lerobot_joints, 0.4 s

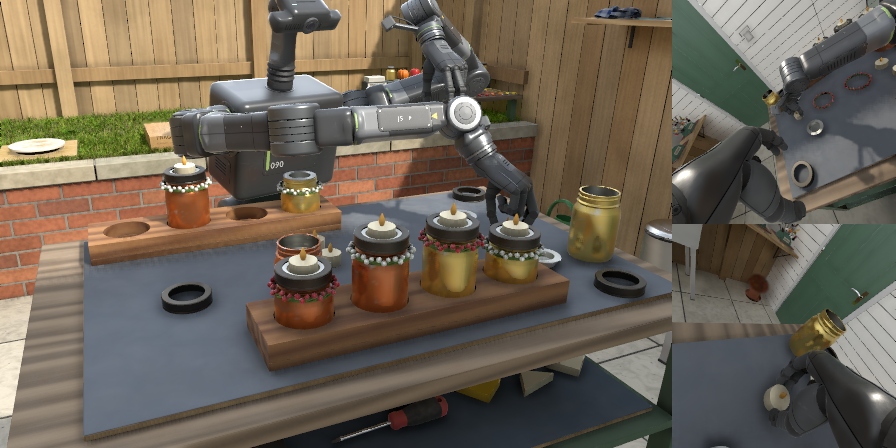R joints 112 -7 -93 56 74 -64 45, 637 156 895, 2 1 -100, 92 40 2, 32, tips 15 23 125, 24 70 126, 6 70 126, -10 40 66, -21 39 59. L joints 135 66 -65 127 103 -103 57, 361 240 1077, 1 0 -100, -99 14 -1, 74, tips 15 -2 124, 24 -91 126, 6 -92 125, -10 -40 66, -21 -39 60. Torso joints 152. Base. Camera 1267 -720 1290, -75 56 -36, 60 80 0
{"right_j1.pos": 112.2, "right_j2.pos": -7.0, "right_j3.pos": -92.5, "right_j4.pos": 56.2, "right_j5.pos": 74.5, "right_j6.pos": -63.7, "right_j7.pos": 45.2, "right_grip.pos": 33, "right_thumb_x.pos": 14.9, "right_thumb_y.pos": 22.6, "right_thumb_z.pos": 125.1, "right_index_x.pos": 23.9, "right_index_y.pos": 69.7, "right_index_z.pos": 125.7, "right_middle_x.pos": 6.2, "right_middle_y.pos": 69.6, "right_middle_z.pos": 125.7, "right_ring_x.pos": -9.5, "right_ring_y.pos": 40.2, "right_ring_z.pos": 66.1, "right_little_x.pos": -21.2, "right_little_y.pos": 38.6, "right_little_z.pos": 59.4, "left_j1.pos": 135.0, "left_j2.pos": 65.8, "left_j3.pos": -65.5, "left_j4.pos": 127.3, "left_j5.pos": 103.1, "left_j6.pos": -102.7, "left_j7.pos": 57.0, "left_grip.pos": 77, "left_thumb_x.pos": 15.2, "left_thumb_y.pos": -2.0, "left_thumb_z.pos": 124.3, "left_index_x.pos": 24.0, "left_index_y.pos": -91.0, "left_index_z.pos": 125.7, "left_middle_x.pos": 6.0, "left_middle_y.pos": -91.5, "left_middle_z.pos": 125.4, "left_ring_x.pos": -9.7, "left_ring_y.pos": -40.2, "left_ring_z.pos": 65.7, "left_little_x.pos": -21.0, "left_little_y.pos": -39.3, "left_little_z.pos": 59.6, "t1.pos": 151.7, "forward.pos": 0.0, "left.pos": 0.0, "turn_left.pos": 0.0}

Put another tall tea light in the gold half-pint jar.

{"right_j1.pos": 113.0, "right_j2.pos": -6.8, "right_j3.pos": -91.9, "right_j4.pos": 56.4, "right_j5.pos": 74.9, "right_j6.pos": -64.5, "right_j7.pos": 44.9, "right_grip.pos": 17, "right_thumb_x.pos": 15.4, "right_thumb_y.pos": 28.8, "right_thumb_z.pos": 122.9, "right_index_x.pos": 23.9, "right_index_y.pos": 65.7, "right_index_z.pos": 124.6, "right_middle_x.pos": 6.2, "right_middle_y.pos": 65.7, "right_middle_z.pos": 124.5, "right_ring_x.pos": -9.8, "right_ring_y.pos": 40.2, "right_ring_z.pos": 62.1, "right_little_x.pos": -20.4, "right_little_y.pos": 39.1, "right_little_z.pos": 55.8, "left_j1.pos": 135.0, "left_j2.pos": 65.8, "left_j3.pos": -65.5, "left_j4.pos": 127.3, "left_j5.pos": 103.2, "left_j6.pos": -102.8, "left_j7.pos": 57.0, "left_grip.pos": 77, "left_thumb_x.pos": 15.2, "left_thumb_y.pos": -1.6, "left_thumb_z.pos": 124.3, "left_index_x.pos": 24.0, "left_index_y.pos": -91.2, "left_index_z.pos": 125.7, "left_middle_x.pos": 6.0, "left_middle_y.pos": -91.7, "left_middle_z.pos": 125.4, "left_ring_x.pos": -9.7, "left_ring_y.pos": -40.7, "left_ring_z.pos": 65.2, "left_little_x.pos": -21.6, "left_little_y.pos": -39.5, "left_little_z.pos": 59.3, "t1.pos": 151.7, "forward.pos": 0.0, "left.pos": 0.1, "turn_left.pos": 0.0}
